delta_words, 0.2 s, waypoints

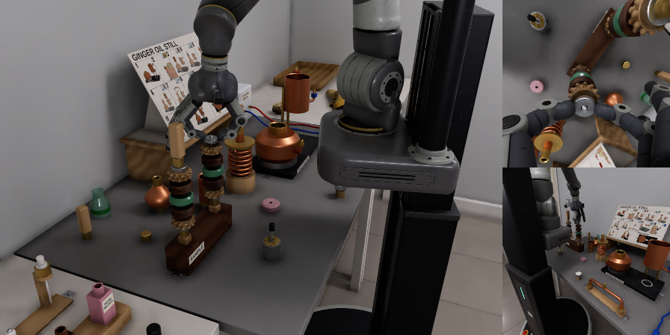R -99 428 1022, -9 99 4, -98 -8 -16, 25, tips 0 -27 158, 30 94 176, 0 21 160, -30 96 176. Base. Camera 1477, 0 44 90, 100 0 0

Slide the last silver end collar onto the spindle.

R down 7 tipaway 0 close 2t500500500i500501500m500499500r500500500 B500500500
